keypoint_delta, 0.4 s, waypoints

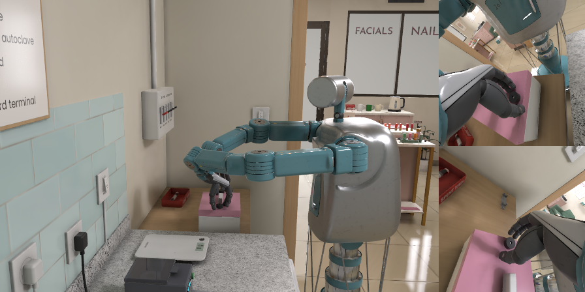R 10 527 1637, 0 100 0, 46 0 89, 44, tips 15 17 124, 21 76 125, 4 77 126. L 8 527 1453, 0 100 0, -78 0 -63, 44, tips 16 -17 124, 21 -76 125, 4 -76 125. Base. Camera 1508, 0 20 98, 100 -1 0

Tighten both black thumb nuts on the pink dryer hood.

R524451506508500502490500500t500500500i500500500m500500500 L522451493508500497491500502t500500500i500500500m500501500 B500500500
